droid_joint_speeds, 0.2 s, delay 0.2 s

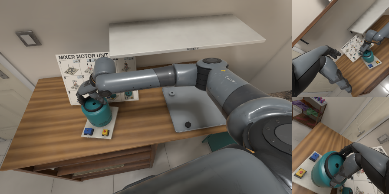R joints 61 36 -72 103 58 -50 17, 536 92 1078, 1 0 -100, 44 90 0, 90, tips 16 -8 123, 28 98 125, 6 97 125, -14 43 56. L joints 16 87 43 125 109 -104 25, 391 327 1483, 0 1 -100, -94 34 0, 96, tips 17 13 122, 29 -106 123, 6 -107 125, -18 -107 121. Torso joints 845. Base. Head -20 54. Camera 120 -24 1591, 56 -20 -80, -34 -94 0

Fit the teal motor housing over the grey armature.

[-0.03, -0.02, -0.02, -0.03, -0.03, 0.03, -0.01, 0.22, 0.000, 0.000, 0.000, 0.000, 0.000, 0.000, 0.000, 0.000, 0.000, 0.000, 0.000, 0.000, 0.00, 0.00, 0.00, 0.00, 0.00, 0.00, 0.00, 0.00, 0.000, 0.000, 0.000, 0.000, 0.000, 0.000, 0.000, 0.000, 0.000, 0.000, 0.000, 0.000, 0.000, 0.000, 0.000, 0.00, 0.00, 0.00]
